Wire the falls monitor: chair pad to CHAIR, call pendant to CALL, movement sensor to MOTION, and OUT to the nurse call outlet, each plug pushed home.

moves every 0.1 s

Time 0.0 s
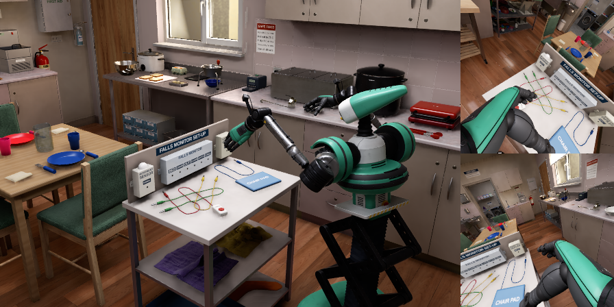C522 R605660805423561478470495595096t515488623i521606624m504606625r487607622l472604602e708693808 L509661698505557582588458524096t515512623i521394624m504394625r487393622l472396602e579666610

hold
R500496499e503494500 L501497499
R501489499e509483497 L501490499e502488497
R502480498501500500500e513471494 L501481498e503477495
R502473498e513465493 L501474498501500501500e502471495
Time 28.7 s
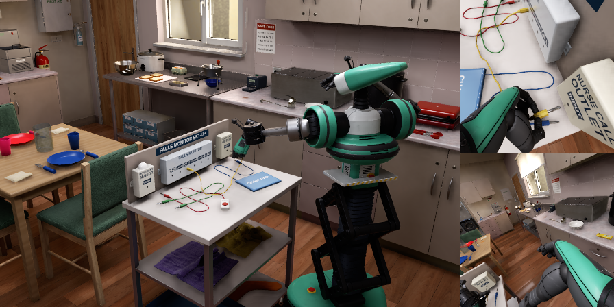C522 R630638847421561499496496600096t515488623i521606624m504606625r487607622l472604602e737663814 L509736837491577564547447570002t517466606i518443608m507455563r490457556l478458551e528673742

L499500500500500500500
hold
hold
L498500501
L497500503499500499500
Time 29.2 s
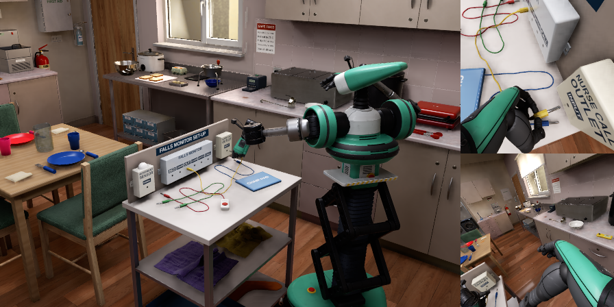C522 R630638847421561499496496600096t515488623i521606624m504606625r487607622l472604602e737663814 L509737837491577564547447570002t517466606i518443608m507455563r490457556l478458551e529673743

L496500504
L496500504500501499500
L496500504
L496500503499501499500
L496500503
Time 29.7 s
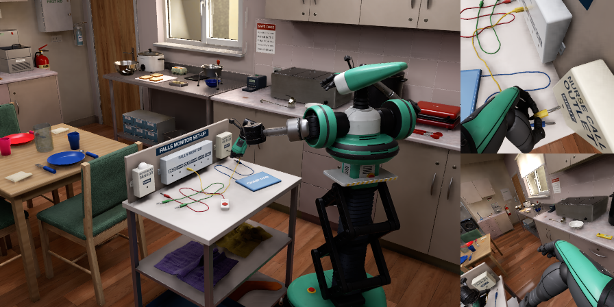C522 R630638847421561499496496600096t515488623i521606624m504606625r487607622l472604602e737663814 L507737839494577563547447570002t517466606i518443608m507455563r490457556l478458551e530673745

L496500503500500500500
L496500504
L496499504
Lt501492496i502509495
hold
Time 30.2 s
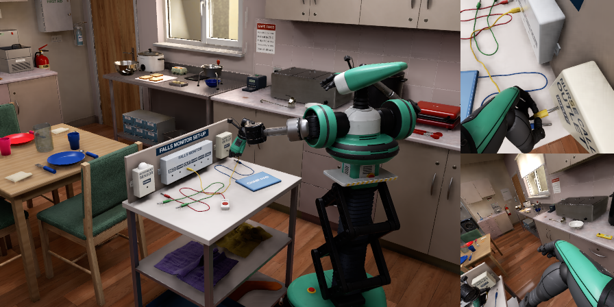C522 R630638847421561499496496600096t515488623i521606624m504606625r487607622l472604602e737663814 L505737841494577563547447570002t517466606i518443608m507455563r490457556l478458551e530673747

hold
L499499500
L497498500500499501500
L496498501500498501500
L496499502
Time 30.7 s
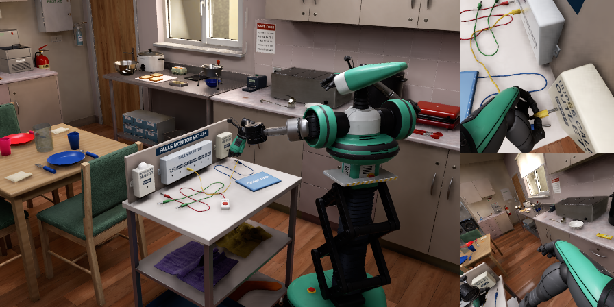C522 R630638847421561499496496600096t515488623i521606624m504606625r487607622l472604602e737663814 L504737841492577563547447571002t517466606i519443608m507455563r490457556l478458551e531673747

L496499503
L496499504
L495499504
L495500504
L495500504
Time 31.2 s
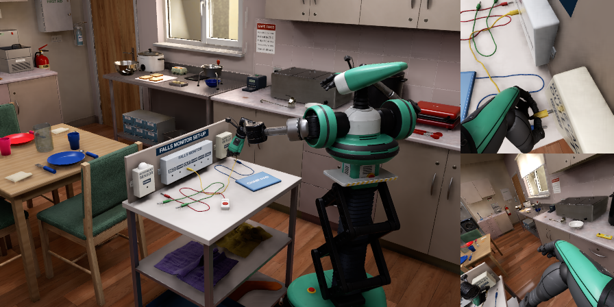C522 R630638847421561499496496600096t515488623i521606624m504606625r487607622l472604602e737663814 L502736843492577563546447571002t517466606i519443608m507455563r490457556l478458551e532673749

L495500504t502490495i502511494
L495500504t502489494i502512493
Lt502487493i501514492
Lt503485492i500516490
Lt503484491i500518488
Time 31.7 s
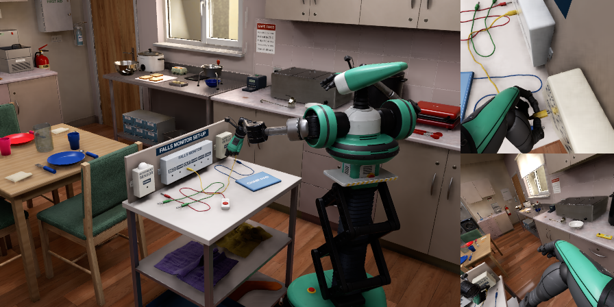C522 R630638847421561499496496600096t515488623i521606624m504606625r487607622l472604602e737663814 L500736844492577563546447571001t516465606i520443609m507455563r490457556l478458551e532673751

Lt504483491i502518488
hold
hold
L498500501
L497500502
L496501503
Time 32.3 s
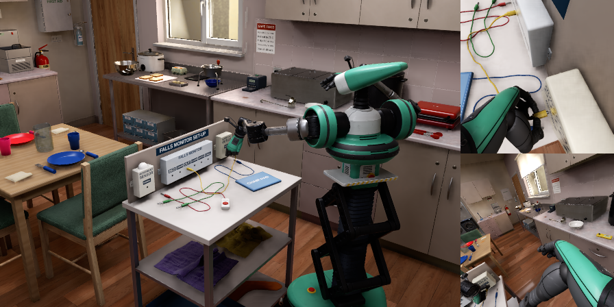C522 R630638847421561499496496600096t515488623i521606624m504606625r487607622l472604602e737663814 L500736844492577563546447571001t515465606i519443608m507455563r490457556l478458551e532674751

L495501504
L494501505
L494501505
L494501505
L493501505
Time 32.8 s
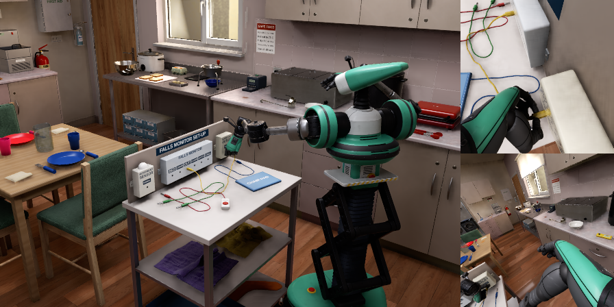C522 R631637846420561499496495600096t515488623i521606624m504606625r487607622l472604602e737663814 L499736845492578563546447571001t514465605i519443608m507455563r490457556l478458551e534674753

L493501505
L493501505
L493501505
hold
L493501505
hold
L495501504
L498500501
L500500499
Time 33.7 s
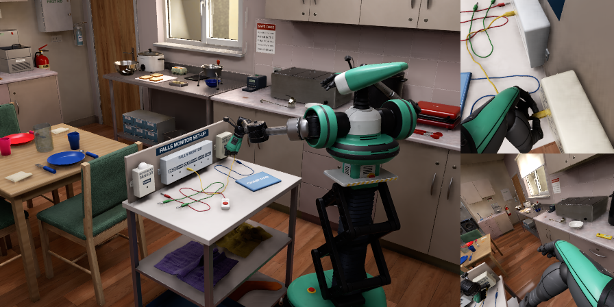C522 R630638847420561499496496600096t515488623i521606624m504606625r487607622l472604602e737663814 L499736845492577563546447571001t514465605i519443608m507455563r490457556l478458551e533674753

L502500498
L502499497
L502499498
Lt504486493i503515491
hold
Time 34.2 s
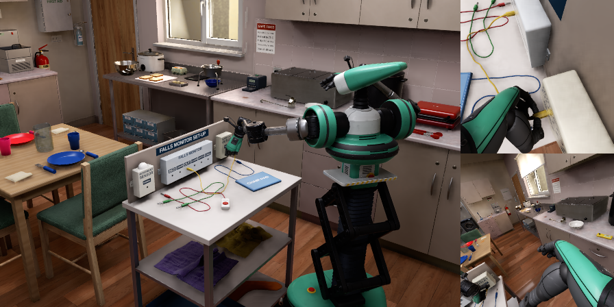C522 R630638847421561499496496600096t515488623i521606624m504606625r487607622l472604602e737663814 L499736845492577563546447571001t516466606i518443608m507455563r490457556l478458551e532674751

Lt504484491i504517489
L500500499t503486492i503514491m500500501r500500501l500501501
L499500501t502494496i501505495m500501505r500501504
Lt502503500i500494499m500501509r500502508l501503505
Lt502507501i499490499m499499507r500502505l501502507
L500496499t502508502i499491500m500500502r500500502
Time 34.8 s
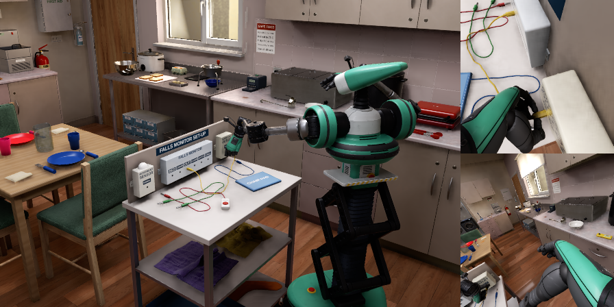C522 R630638847421561499496496600096t515488623i521606624m504606625r487607622l472604602e737663814 L499736845492577563546447571007t517468606i518438607m506456570r490459562l479461556e533674752

L503491497t500505501m500501504r500500502l500500504
L506487496499501501500i500499500e496492495
L509488496497502502500
L511493497495504504500r500500502
L513502499493506505500
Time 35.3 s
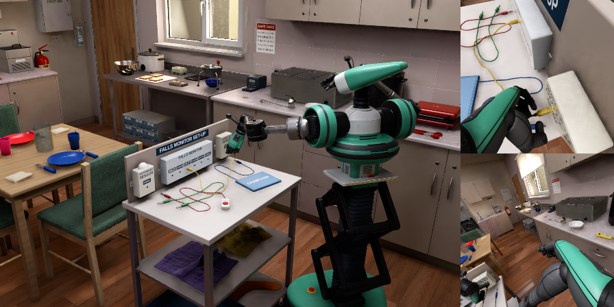C522 R630638847421561499496496600096t515488623i521606624m504606625r487607622l472604602e737662814 L502731843491580560550451572013t517473607i518433607m506457574r490459564l478461559e532671750

L513508501491507507500
L513513502490508509500r500501501
L513516502489508510500
L514518501489509510500
L514519502489509511500
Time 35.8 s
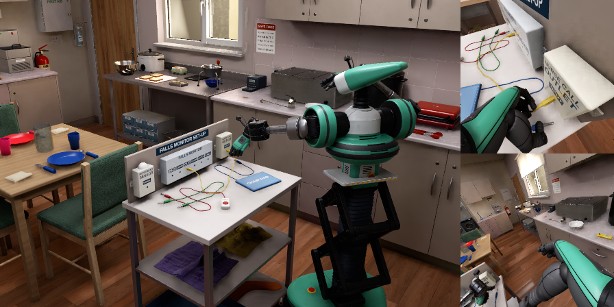C522 R630638847421561499496496600096t515488623i521606624m504606625r487607622l472604602e737662814 L508738843486588546566473570014t517473607i518433607m506457574r490460566l478461560e536673756

L513520502490509511500i499501501
L510517501491508511500
L508514499492507509500
L506510499494505507500
L504507500497503505500m500499500
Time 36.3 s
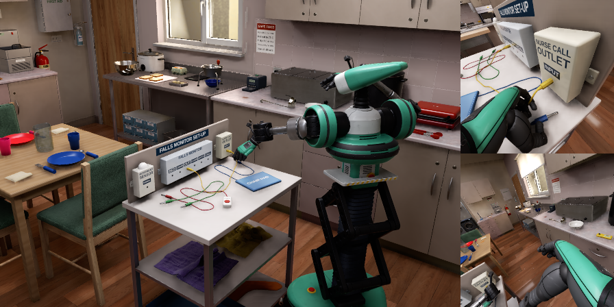C522 R630638847421561499496496600096t515488623i521606624m504606625r487607622l472604602e737662814 L513746843476591535578496563013t517473607i517433608m506457574r490460566l478461560e541677762

L503505500498502503500
hold
L502502499
L501502499500500500500m499500500
hold
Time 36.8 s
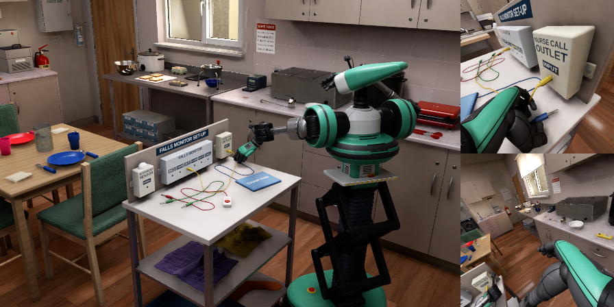C522 R630638847421561499496496600096t515488623i521606624m504606625r487607622l472604602e737662814 L513747843474591533579500561014t517473607i517433608m506456574r490460566l478461560e542678763

hold
hold
L501501500501499500500
L501504500501498500500m501500500
L502506500
L502507500501498499500i500501499
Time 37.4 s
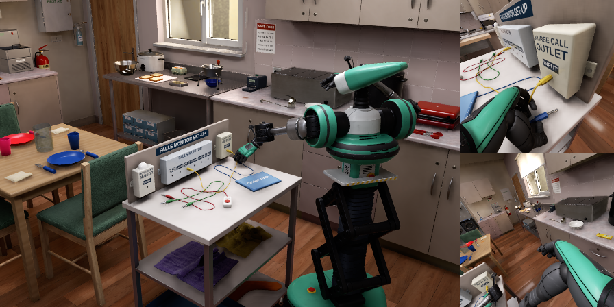C522 R630638847421561499496496600096t515488623i521606624m504606625r487607622l472604602e737662814 L513748843473591533578501562014t517473607i517433608m506456574r490460566l478461560e543678764

L502507500501498499500e502500503
L502507500
L502508500501499500500
L500499500500500500500i500501500
R500500500 L500497499m500501501
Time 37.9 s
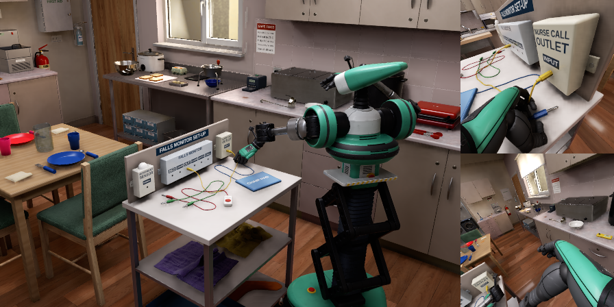C522 R630638847421561499496496600096t515488623i521606624m504606625r487607622l472604602e737663814 L514750843473591532578501563014t517473607i518433607m506456574r490460566l478461560e544679765

hold
Li500501500
hold
hold
L501501500501499500500t500497499i500503500m500499500
Lt500495499i500505500
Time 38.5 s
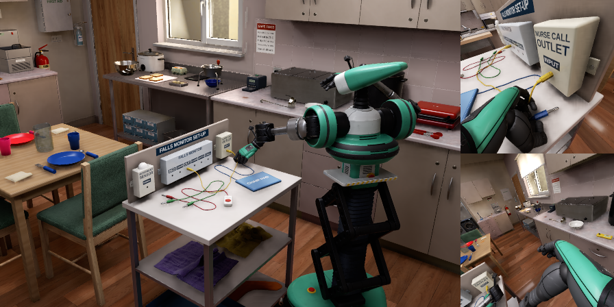C522 R630638847421561499496496600096t515488623i521606624m504606625r487607622l472604602e737663814 L514750843473590533577500563011t517472606i518434608m506457575r490460566l478461560e544678764

Lt500495500
L500501500i500499500
Li500498500
Lt500498500
Lt500498500m500500499
Lt500497500
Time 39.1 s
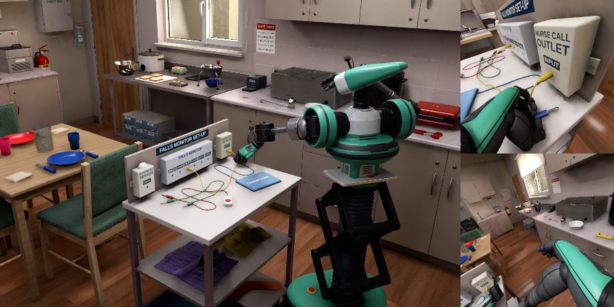C522 R630638847421561499496496600096t515488623i521606624m504606625r487607622l472604602e737663814 L514750843473590533577500564006t517466607i518434608m506456575r490460566l478461560e544679765

hold
hold
hold
hold
Lt500499500
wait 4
Lt500501500
Lt500499498i500505498m500500499r500500499l501500499
Lt500501500i500503500m500501500r499500500l501500500
Lt500499500i500505500
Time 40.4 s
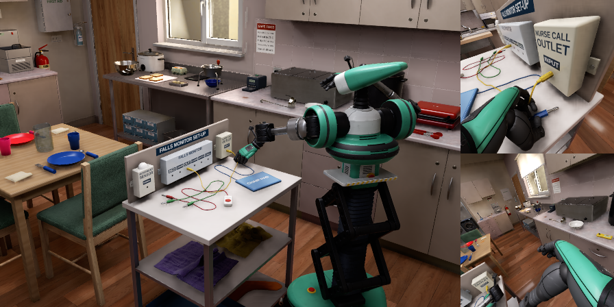C522 R630638847421561499496496600096t515488623i521606624m504606625r487607622l472604602e737663814 L514750843473590533577500564002t517463606i518436607m506457573r490460566l479461559e544679765

Li500504501m500500501
Li500505500
Lt500499500i501505500r501500500
Li501506499
Lt500504500i501506500
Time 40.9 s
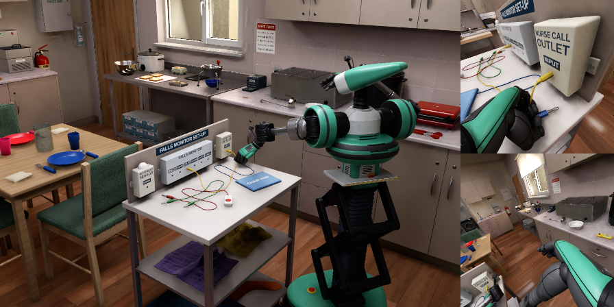C522 R630638847421561499496496600096t515488623i521606624m504606625r487607622l472604602e737663814 L514750843473590533577500564000t517463606i518441608m507457574r490460566l479461559e544679765

Li500506500
Li500505500
Li501505499
Li501506498
hold
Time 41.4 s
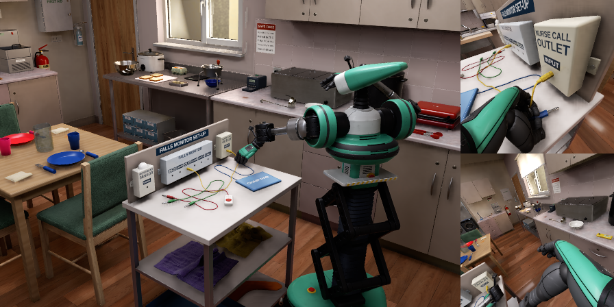C522 R630638847421561499496496600096t515488623i521606624m504606625r487607622l472604602e737663814 L514750843473590533577500564000t517467606i519449608m507457574r491460566l479461559e544679764

Lt501495498i501504497m500499500r500500499
Lt502487494i502509494m500500497r500500497l500500498
Lt502482490i503514489l500500497
Lt502484491i503514490m500500497r500500497
Lt502484491m500500497r500500497l501500497
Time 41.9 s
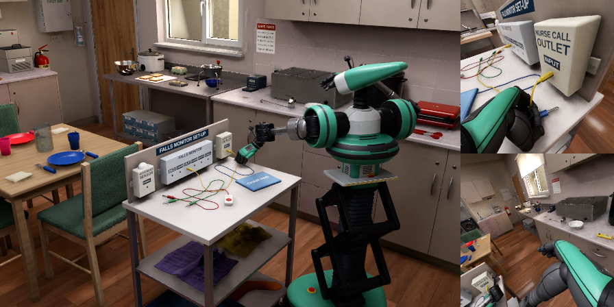C522 R630638847421561499496496600096t515488623i521606624m504606625r487607622l472604602e737663814 L514750843473590533577500564000t518462605i520452606m507457571r491460563l479461557e544679764

Li503515489m500500497r500500497
Lt502483490m500500497r499500497l500499498
Lm500500497r499500497l500500498
Lm500500497l500500498
Lt502483489i503516487m500500497r500499498l500499498
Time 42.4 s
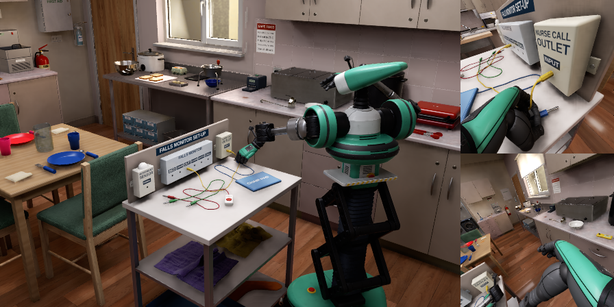C522 R630638847421561499496496600096t515488623i521606624m504606625r487607622l472604602e737663814 L514750843473590533577500564000t518461606i520452607m507456566r490460559l479460553e544679765

Lm500500497l500499498
Lm500499498r500499499
Lm500499498r500499499l500499499
Lr500499499l500499499
Lr500499499
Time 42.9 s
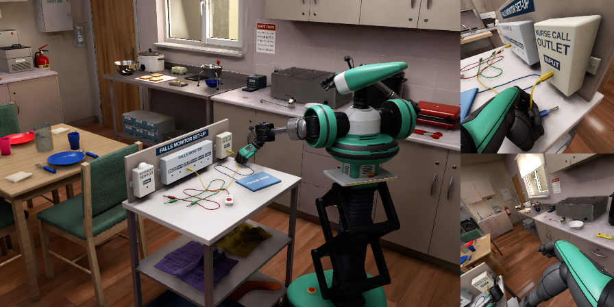C522 R630638847421561499496496600096t515488623i521606624m504606625r487607622l472604602e737663814 L514750843473590533577500564000t518461606i520452607m507455563r490459557l478458551e544679765

Lr500499499
Lr500498499
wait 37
Li503515488
L500499500t502489494i502508492m500500502r499501502l500501501
L500498499t500502499i499492499m500501507r499501504l500501503
L499497498t499513501i497479502m499500507r500503507l501503506
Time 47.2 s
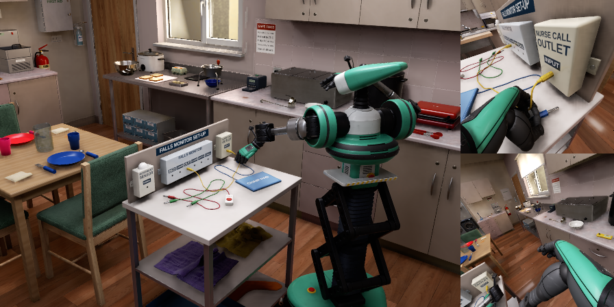C522 R630638847421561499496496600096t515488623i521606624m504606625r487607622l472604602e737663814 L514750843473590533577500564000t518461605i519447606m507456567r490458559l478459553e543679764

L499496496t499516502i498482502m500500504r500502507l501501505
L500496493i498486501m500500502
L499495489m500501505r500500502l500500502
L499494486t500502500r500500502l500500502
L500491485
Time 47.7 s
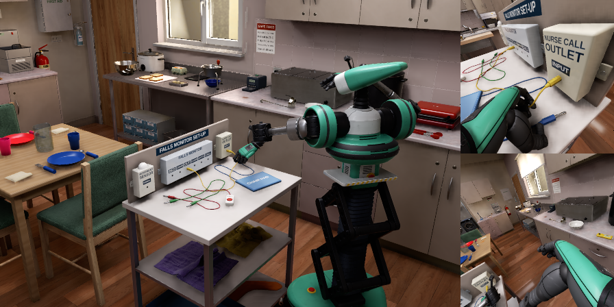C522 R630638847421561499496496600096t515488623i521606624m504606625r487607622l472604602e737663814 L513748839473590533577500564019t517477607i517429608m506457574r490460565l478461558e539677760

L502488485l501500501
L503486487l501500501
L504486489
L507487494
L509489499
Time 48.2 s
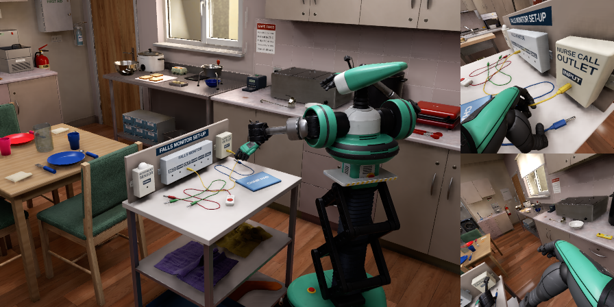C522 R630638847421561499496496600096t515488623i521606624m504606625r487607622l472604602e737663814 L516740833473590533577500563019t517477607i517429608m506457575r490460566l479461559e534674754

L511492505
L512495509t500497500i500503500
L513497513t500498499i500502499
L513499515t500493498i501507497m500500498r500500498l500500498
L512501516500499500500t500498500i500502500m500500499r501500500l500501500e513500517
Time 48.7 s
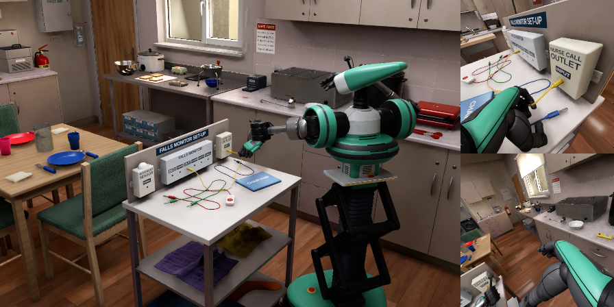C522 R630638847421561499496496600096t515488623i521606624m504606625r487607622l472604602e737663814 L521739838473591533577500564015t517474606i517430608m506457574r490460566l479461559e538675759

L510504516t501497499i501506498m500500499r500500499l500500499
L506506516t500502501i500499500m500500501r500500501l500500501
L502510514t500501500i500504499
L498511512t500495498i501508497m500500498r500499498l500500499
L494512510t500499500i500502500m500500501r500500501l500500501
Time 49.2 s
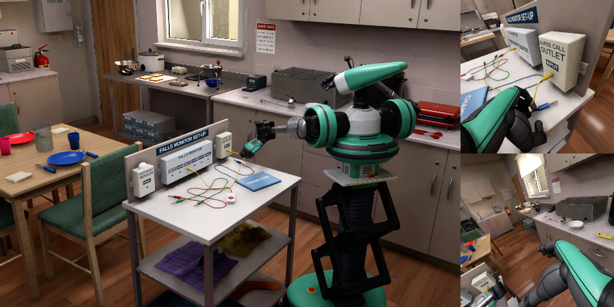C522 R630638847421561499496496600096t515488623i521606624m504606625r487607622l472604602e737663814 L522744846473591532577500564009t517470605i518435606m506457572r490459565l478461558e544676766

L491511507t501496499i501504499m500500499r500500499l500500499
L490509502t500503502i499498502m500499502r500500501l500500501
L489506497t500503501m500499502
L488505494r500500501
L489503493i500499500m500500501
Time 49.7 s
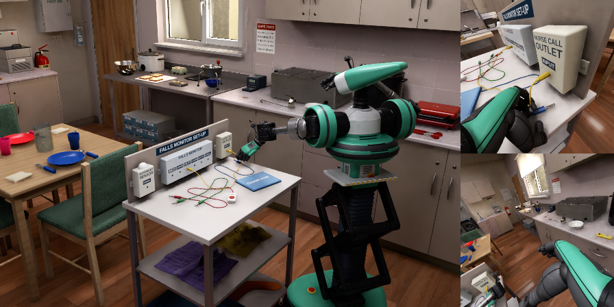C522 R630638847421561499496496600096t515488623i521606624m504606625r487607622l472604602e737663814 L517747846473591533577500564013t517472606i517433608m506456575r490460566l478461559e546678767

L491502493l501500500
L494500495m500500499
L497500497
L498500498
hold
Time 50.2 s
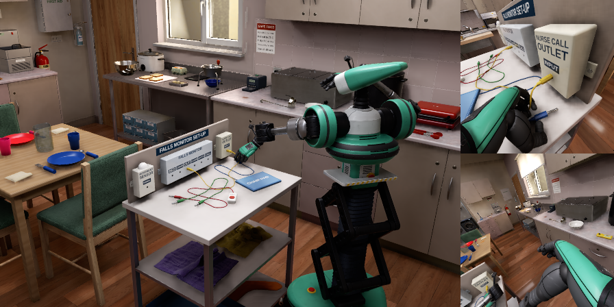C522 R630638847421561499496496600096t515488623i521606624m504606625r487607622l472604602e737663814 L514748844473591533577500564013t517473606i517433608m506456574r490460566l479461559e544678765

hold
hold
L499499498t499506501i499495500
L497498496t499510501i499489500
L495496494t497513506i498485506
L494496492t497512507i498488508
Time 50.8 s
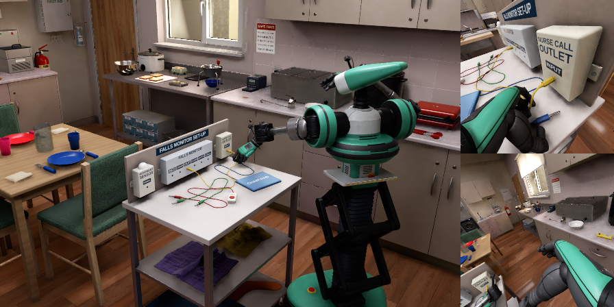C522 R630638847421561499496496600096t515488623i521606624m504606625r487607622l472604602e737663814 L513747842473591533577500564031t515484610i515420612m506456574r490460566l479461559e542678763

L493495490t498508506i499493506
L493495489500500499500
L493494489t499502502e490493490
L493494489t501501501e490492490
L494493489
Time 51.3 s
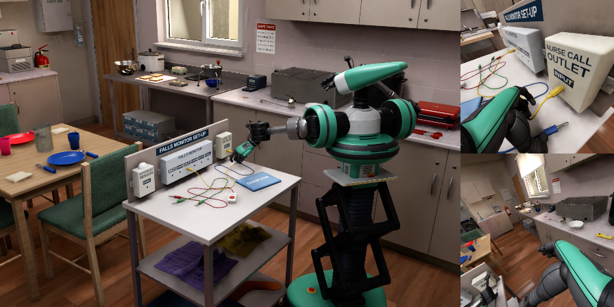C522 R630638847421561499496496600096t515488623i521606624m504606625r487607622l472604602e737662814 L509744836473591533577499564040t514491615i515415616m506456574r490460566l479461559e537675758

L495493489t501500500
L496490491
L498489493
L501489494
L503489495
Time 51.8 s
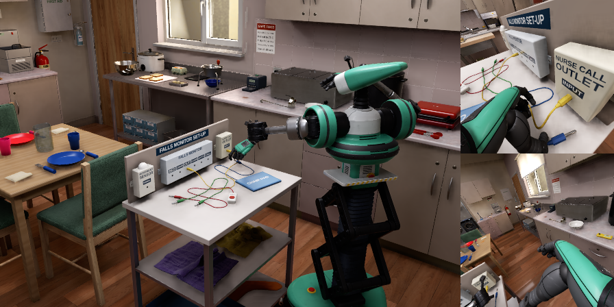C522 R630638847421561499496496600096t515488623i521606624m504606625r487607622l472604602e737663814 L508739832474591533577499564040t515491615i515415616m506456574r490460566l479461559e533673753

L505491495
L507494495
L508496495
L509497495
L510498495
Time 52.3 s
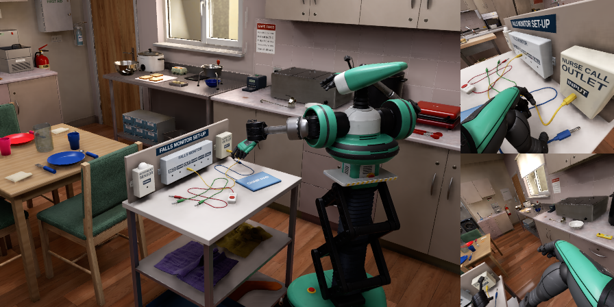C522 R630638847421561499496496600096t515488623i521606624m504606625r487607622l472604602e737663814 L512737830473591533577499564040t515491615i515415616m506456574r490460566l479461559e532672750

L511499494
L511499495
L510499495
L508499496
L507500496
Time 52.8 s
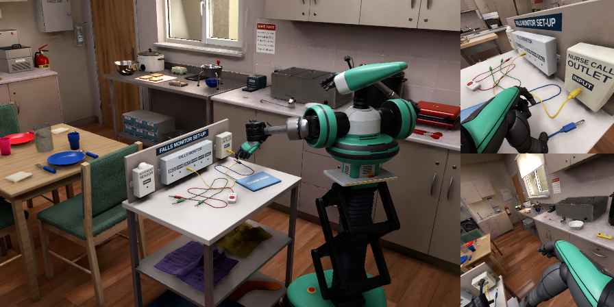C522 R630638847421561499496496600096t515488623i521606624m504606625r487607622l472604602e737663814 L517736827473591533577499564040t515491615i515415616m506456574r490460566l479461559e531672749

L505500497
L503500498
L502499499
hold
hold
hold
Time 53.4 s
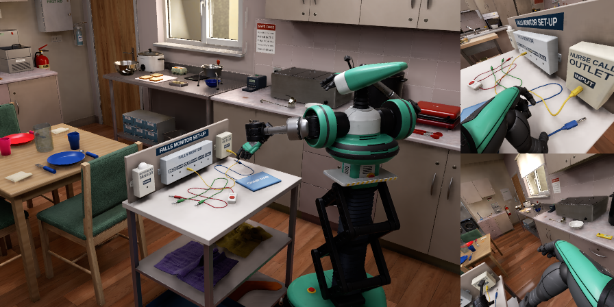C522 R630638847421561499496496600096t515488623i521606624m504606625r487607622l472604602e737663814 L519736826473591533577499564040t515491615i515415616m506456574r490460566l479461559e531672749

L502500503t501494492i501506492
L503501506t502489491i502512492
L505502509t501489493i501512494
L507503512t501491497i501510498
L509503514t500497499
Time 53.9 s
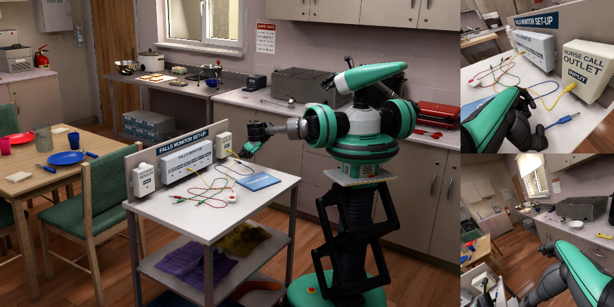C522 R630638847421561499496496600096t515488623i521606624m504606625r487607622l472604602e737663814 L521737831474591533577499564019t517478607i517431608m506456574r490460566l479461559e533673752

L509503516t500499500i500504500
L510503516i500502500e511501517
L510504517500500501500t500498500e512500518
L508504517t501496500
L506506516t500499499i500502499
